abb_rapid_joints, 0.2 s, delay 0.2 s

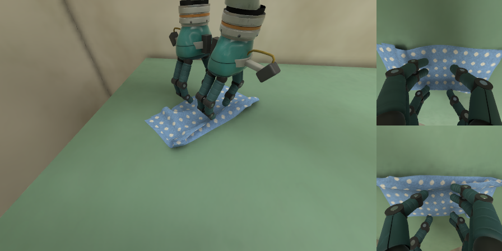R joints 83 35 -81 91 -101 75 118, 456 -30 43, 5 5 -100, -72 69 0, 43, tips 0 -30 145, 12 30 147, -12 29 147. L joints 85 28 -81 68 -89 77 13, 509 28 44, -6 -6 -100, 72 -69 0, 43, tips 0 30 146, 12 -29 147, -12 -30 147. Torso joints 485. Base. Head 7 46. Camera 188 10 243, 69 8 -72, 12 -99 0
T_ROB_R: MoveAbsJ [82.6,34.6,-80.6,91.3,-101.3,75.0,118.2], vmax, fine, tool0;
T_ROB_R: g_MoveTo 43.0;
T_ROB_R: Set_thumb [0.0,-30.4,145.2];
T_ROB_R: Set_index [11.5,29.9,147.1];
T_ROB_R: Set_middle [-11.5,29.4,147.0];
T_ROB_L: MoveAbsJ [85.3,27.7,-80.6,68.2,-89.4,76.6,12.7], vmax, fine, tool0;
T_ROB_L: g_MoveTo 42.5;
T_ROB_L: Set_thumb [0.0,30.3,145.7];
T_ROB_L: Set_index [11.5,-28.9,146.6];
T_ROB_L: Set_middle [-11.5,-29.7,147.2];
Set_torso [485.0];
Set_base [0.0,0.0,0.0];
Set_head [6.9,45.7];

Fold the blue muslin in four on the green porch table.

T_ROB_R: MoveAbsJ [81.4,33.9,-81.3,90.3,-102.5,73.9,117.9], vmax, fine, tool0;
T_ROB_R: g_MoveTo 42.8;
T_ROB_R: Set_thumb [0.0,-31.0,145.1];
T_ROB_R: Set_index [11.5,29.7,147.1];
T_ROB_R: Set_middle [-11.5,29.9,147.0];
T_ROB_L: MoveAbsJ [84.3,26.9,-81.1,67.0,-90.1,75.4,12.2], vmax, fine, tool0;
T_ROB_L: g_MoveTo 42.7;
T_ROB_L: Set_thumb [0.0,30.4,145.7];
T_ROB_L: Set_index [11.5,-28.7,146.9];
T_ROB_L: Set_middle [-11.5,-30.0,147.1];
Set_base [0.0,-0.1,0.0];
